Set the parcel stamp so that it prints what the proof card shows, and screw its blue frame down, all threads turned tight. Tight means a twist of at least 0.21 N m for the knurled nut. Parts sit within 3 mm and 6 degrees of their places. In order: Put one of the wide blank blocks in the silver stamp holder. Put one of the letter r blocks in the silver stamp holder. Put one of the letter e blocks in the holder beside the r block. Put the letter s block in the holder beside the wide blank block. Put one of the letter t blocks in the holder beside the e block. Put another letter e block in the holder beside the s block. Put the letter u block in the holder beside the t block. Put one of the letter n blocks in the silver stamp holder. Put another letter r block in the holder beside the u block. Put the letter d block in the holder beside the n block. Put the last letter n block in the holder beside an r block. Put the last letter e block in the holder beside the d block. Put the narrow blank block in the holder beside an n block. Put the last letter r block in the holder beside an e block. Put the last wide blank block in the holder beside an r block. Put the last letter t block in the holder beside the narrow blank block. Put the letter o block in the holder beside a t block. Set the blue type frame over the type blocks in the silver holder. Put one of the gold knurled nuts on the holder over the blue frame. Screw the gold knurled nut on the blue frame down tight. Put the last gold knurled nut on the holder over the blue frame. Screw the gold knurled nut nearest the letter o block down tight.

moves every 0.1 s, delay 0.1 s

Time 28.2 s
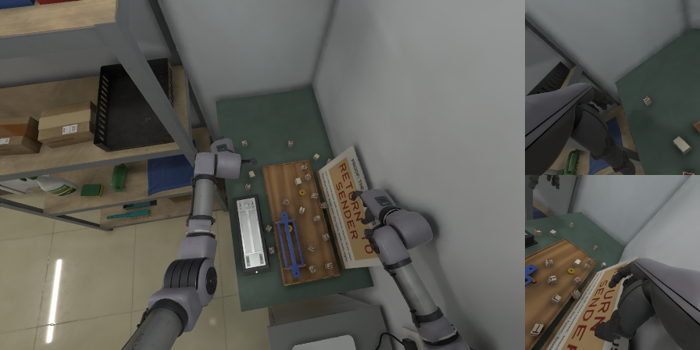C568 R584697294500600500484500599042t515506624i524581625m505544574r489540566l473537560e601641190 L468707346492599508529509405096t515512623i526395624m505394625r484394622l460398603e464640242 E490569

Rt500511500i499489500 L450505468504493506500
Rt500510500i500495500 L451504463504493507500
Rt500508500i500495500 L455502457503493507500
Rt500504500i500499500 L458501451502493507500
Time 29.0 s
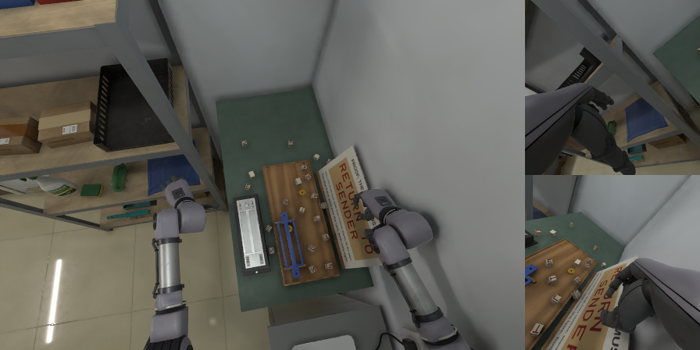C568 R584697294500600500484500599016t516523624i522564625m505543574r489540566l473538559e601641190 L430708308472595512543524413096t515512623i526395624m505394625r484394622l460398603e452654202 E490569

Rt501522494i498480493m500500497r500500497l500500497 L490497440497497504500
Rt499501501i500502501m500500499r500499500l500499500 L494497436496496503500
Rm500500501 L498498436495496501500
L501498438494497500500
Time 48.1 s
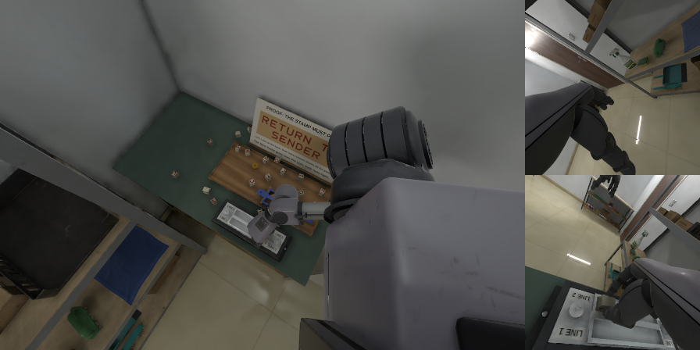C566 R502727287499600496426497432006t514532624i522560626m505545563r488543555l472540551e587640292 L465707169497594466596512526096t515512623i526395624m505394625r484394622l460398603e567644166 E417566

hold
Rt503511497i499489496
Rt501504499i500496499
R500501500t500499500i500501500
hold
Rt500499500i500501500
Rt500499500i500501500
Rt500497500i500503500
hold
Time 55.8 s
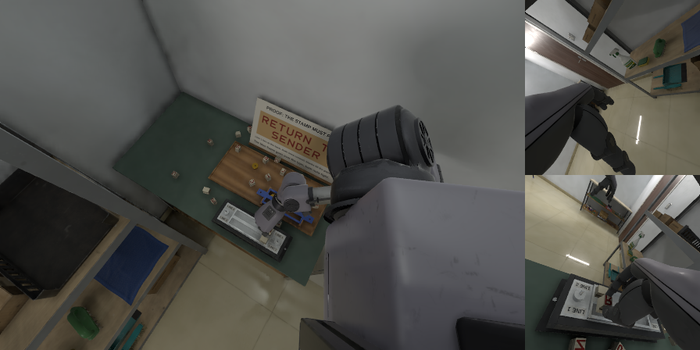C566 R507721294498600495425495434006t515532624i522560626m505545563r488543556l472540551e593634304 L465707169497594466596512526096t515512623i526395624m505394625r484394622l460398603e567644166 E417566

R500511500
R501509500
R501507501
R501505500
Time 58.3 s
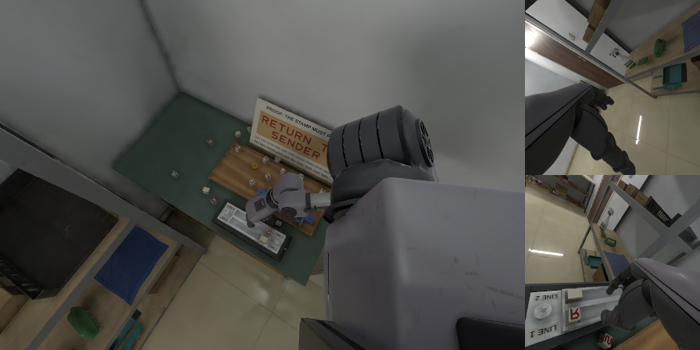C566 R496718302496600496404495472016t515525624i522568626m505544573r489540565l473538559e592636299 L465707169497594466596512526096t515512623i526395624m505394625r484394622l460398603e567644166 E417566

R466500518501533500500
R466500519501534500500
R466500518501534500500
R466500518501533500500
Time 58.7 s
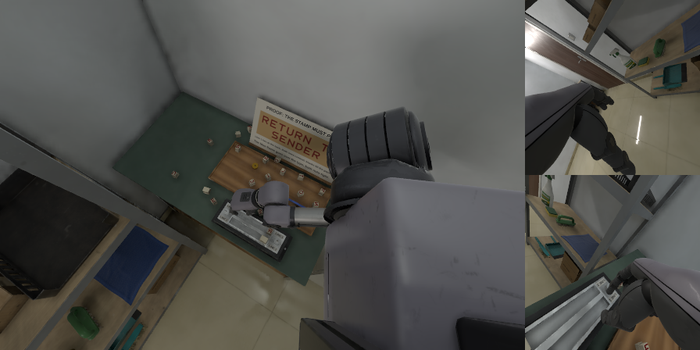C566 R481718310495600498402496521016t515525624i522568626m505544574r489540566l473538559e582643287 L465707169497594466596513526096t515512623i526395624m505394625r484394622l460398603e567644166 E417566

R466501518501533500500
R465501519501534500500
R465500519501534500500
R466501519501534499500
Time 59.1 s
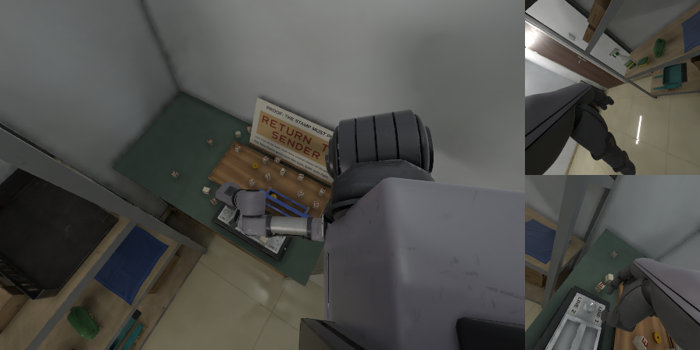C566 R465718319495600501429496570016t515525624i522568626m505544574r489540566l473538559e561652281 L465707169497594466596513526096t515512623i526395624m505394625r484394622l460398603e567644166 E417566

R469507517501531499500
R472513515501528499500
R481522511501519499500
R490528506501510500500
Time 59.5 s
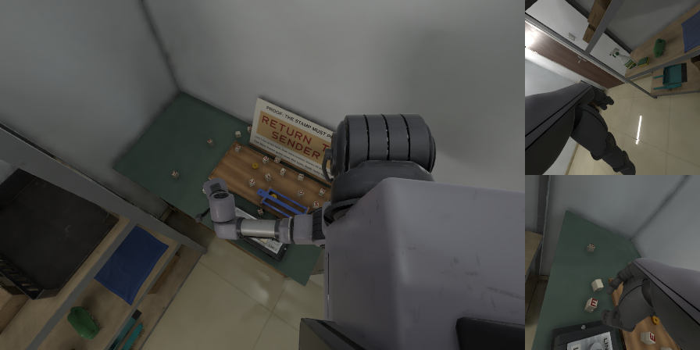C566 R453723325497600503461496592016t515525624i522568626m505544574r489540566l473538559e542656282 L465707169497594466596513526096t515512623i526395624m505394625r484394622l460398603e567644166 E417566

R497524502500504500500
R500515500
R499507500
hold
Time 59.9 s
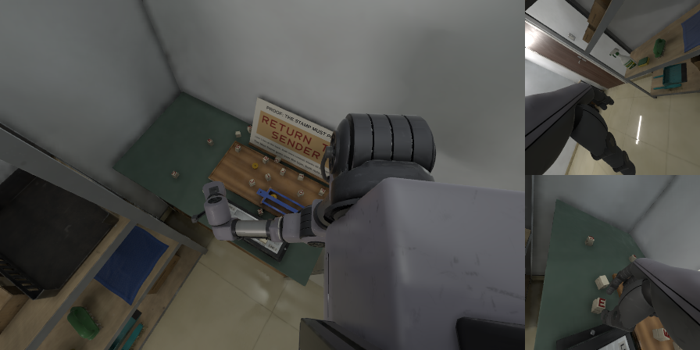C566 R452731326497600503464496593016t515525624i522568626m505544574r489540566l473538559e538656284 L465707169497594466596513526096t515512623i526395624m505394625r484394622l460398603e567644166 E417566

hold
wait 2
R499507503
R497514506t500501500i500497499
R497515505501499500500t500505500i499494499
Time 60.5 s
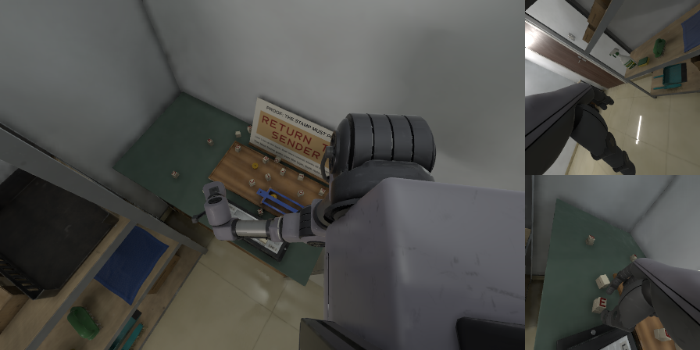C566 R452733327497600503464496593016t515525624i522568626m505544574r489540566l473538559e536656285 L465707169497594466596512526096t515512623i526395624m505394625r484394622l460398603e567644166 E417566

R499513502
R501508500500500500500
Rt500504500i500497500
Rt500504500i500497500
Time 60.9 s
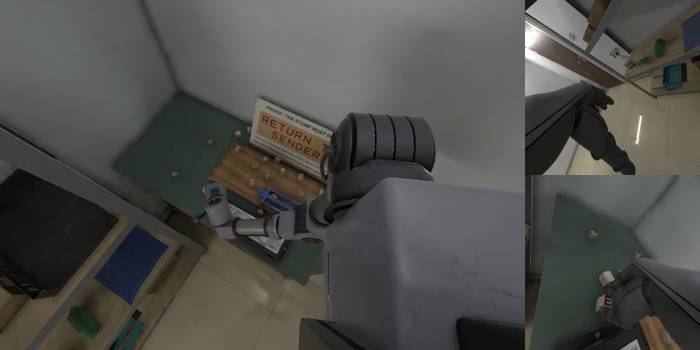C566 R452737328497600504463495593009t515529624i522562625m505544574r489540566l473538559e534656286 L465707169497594466596512526096t515512623i526395624m505394625r484394622l460398603e567644166 E417566

hold
Rt501503499
Rt501508497i499492497m500500497r500501498l500500499
R500499500t502513496i499487495r500500497l500500497
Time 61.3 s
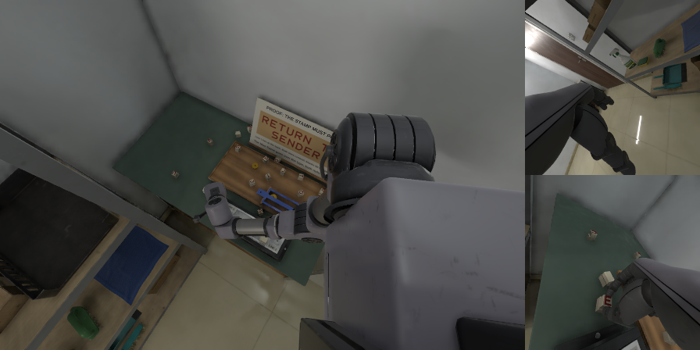C566 R452737328497600504463495593007t515531624i522562626m505544574r489540566l473538559e534656286 L465707169497594466596512526096t515512623i526395624m505394625r484394622l460398603e567644166 E417566

R499492500m500500497
R499483500t502513496m500500497r500500497
R500469500m500500497r500500497l500500498
R502458499500499500500m500500497l500500498
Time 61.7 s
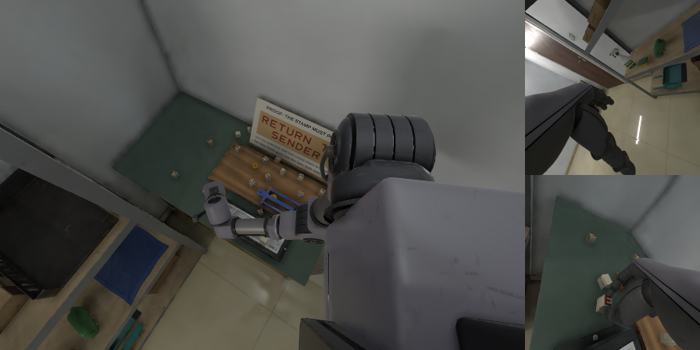C566 R451734328497600504463495593005t514532624i522560625m505544571r489540563l473538556e535656285 L465707169497594466596512526096t515512623i526395624m505394625r484394622l460398603e567644166 E417566

R507455495500492500500i499487496m500500497r500500497l500500498
R515460491500484500500m500500497l500501498
R524472487500476500500
R528485484500471500500i499487495m500500497r500501498l500501498
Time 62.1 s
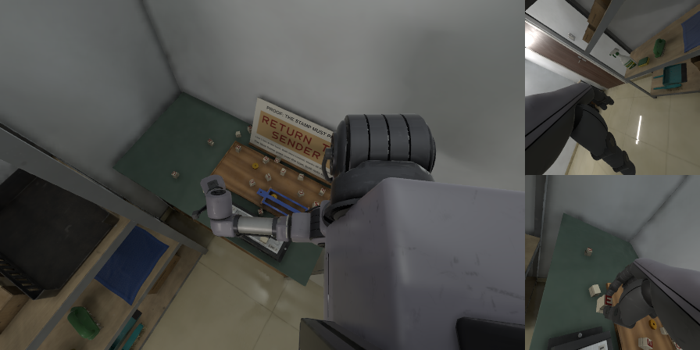C566 R454716326496600503453495588005t514533624i522560625m505544567r489540559l473538554e546655283 L465707169497594466596512526096t515512623i526395624m505394625r484394622l460398603e567644166 E417566

R530494483500468500500
R530498483500467500500
R530500482500467500500m500501498r500501498l500501499
R531501481500466500500
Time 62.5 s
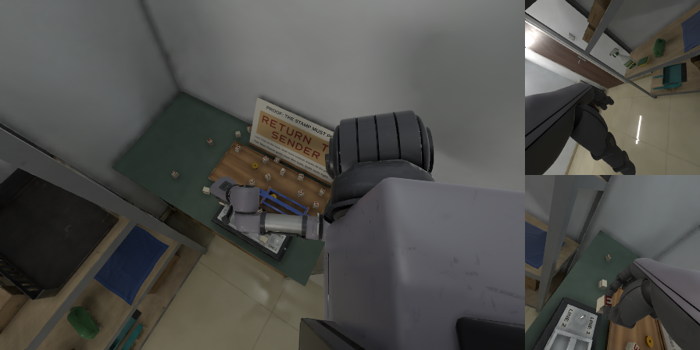C566 R468711318495600501415495553005t514532624i522560625m505544564r488541557l473539552e571649283 L465707169497594466596512527096t515512623i526395624m505394625r484394622l460398603e567644166 E417566

R531501482500466500500
R531500482499466500500
R531500482499467500500
R530501482499467500500
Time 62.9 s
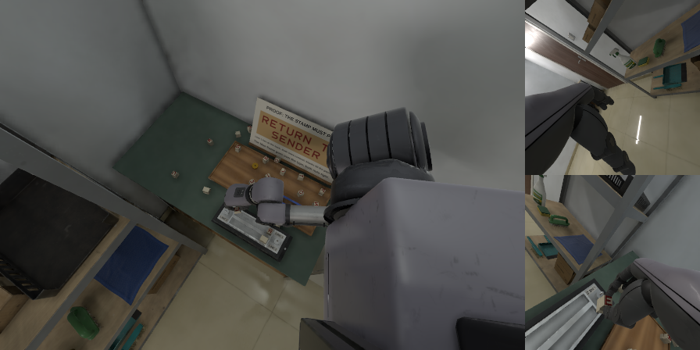C566 R480711311495600500401495512005t514532624i522560625m505545562r488542556l472540551e582644289 L465707169497594466596512526096t515512623i526395624m505394625r484394622l460398603e567644166 E417566

R530501482499467499500
R530501482499467499500
R530501483499467499500t504513496r500501500
R528503484499469499500
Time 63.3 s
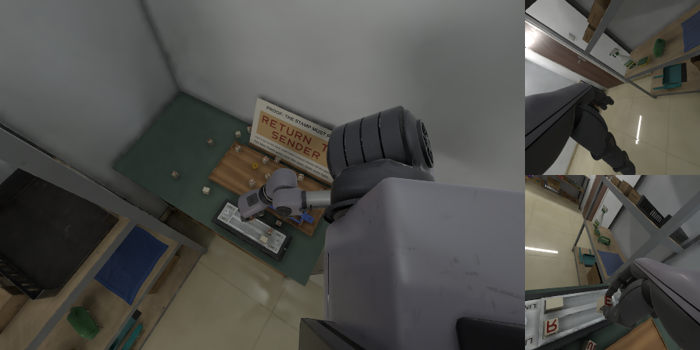C566 R493711303496600498407495464005t514532624i522560625m505545562r488542556l472540551e591636301 L465707169497594466596512526096t515512623i526395624m505394625r484394622l460398603e567644166 E417566

R523508487499475500500
R516513491499483500500
R508515496499492499500
R502513499
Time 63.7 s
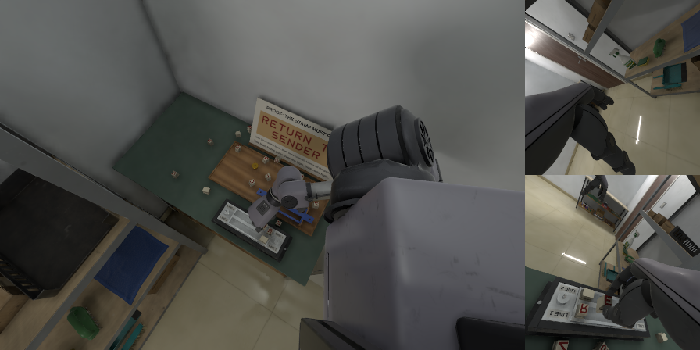C566 R503714297497600496426495433005t515532624i522560625m505545562r488543556l472540551e593633308 L465707169497594466596512526096t515512623i526395624m505394625r484394622l460398603e567644166 E417566

hold
R500502500
hold
hold
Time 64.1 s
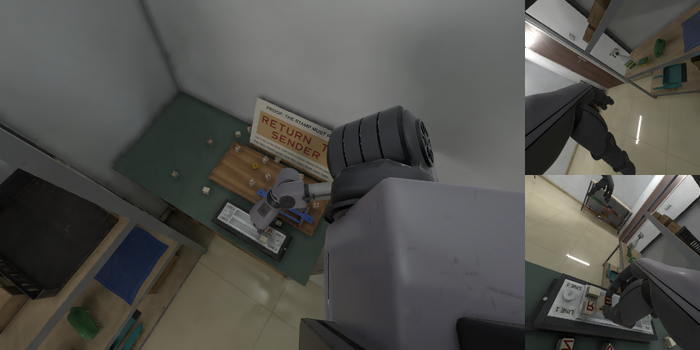C566 R503717296498600496427495432006t515532624i522560625m505545562r488543556l472540551e592634307 L465707169497594466596512526096t515512623i526395624m505394625r484394622l460398603e567644166 E417566

R500500500500499500500
hold
hold
R500505502499501500500
R500509503498502500500
